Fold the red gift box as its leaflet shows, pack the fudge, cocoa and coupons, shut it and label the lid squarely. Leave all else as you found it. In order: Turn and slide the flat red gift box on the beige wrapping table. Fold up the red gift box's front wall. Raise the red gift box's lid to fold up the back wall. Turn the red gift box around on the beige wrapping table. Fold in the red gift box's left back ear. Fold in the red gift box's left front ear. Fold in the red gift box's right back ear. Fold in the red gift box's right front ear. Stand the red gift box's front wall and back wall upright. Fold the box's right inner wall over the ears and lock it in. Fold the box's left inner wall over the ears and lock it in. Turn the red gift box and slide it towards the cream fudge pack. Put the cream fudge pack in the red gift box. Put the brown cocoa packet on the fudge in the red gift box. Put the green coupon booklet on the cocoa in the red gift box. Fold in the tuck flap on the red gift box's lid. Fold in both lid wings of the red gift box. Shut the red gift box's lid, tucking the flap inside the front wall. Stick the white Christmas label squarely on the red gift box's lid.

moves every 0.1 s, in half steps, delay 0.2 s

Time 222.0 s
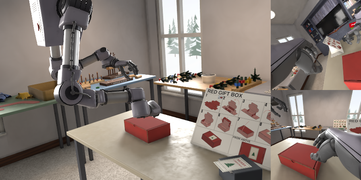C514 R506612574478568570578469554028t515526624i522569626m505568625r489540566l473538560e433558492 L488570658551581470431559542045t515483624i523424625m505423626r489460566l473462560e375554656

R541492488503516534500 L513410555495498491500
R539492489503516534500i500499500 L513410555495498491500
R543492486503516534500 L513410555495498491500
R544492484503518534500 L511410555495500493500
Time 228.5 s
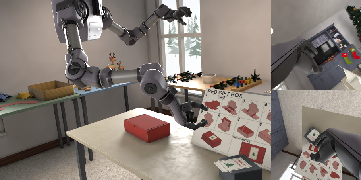C514 R551583470597517518484598490030t515524624i522569625m505569625r489540566l473537560e439542509 L580497672531561427476579557045t515483624i523424625m505423626r489460566l473462560e490520734

hold
hold
hold
hold
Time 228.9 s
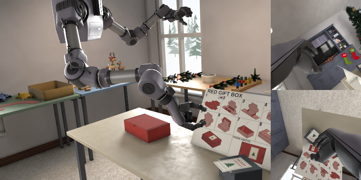C514 R551583470597517518484598490030t515524624i522569625m505569625r489540566l473537560e439542509 L580497672531561427476579557045t515483624i523424625m505423626r489460566l473462560e489520735

R500504500 L500504500
R500514500e500514500 L500514500e500514500
R500528500e500530500 L500528500e500530500
R500542500e500542500 L500540500e500542500
R500548500e502544502 L500548500e498546500
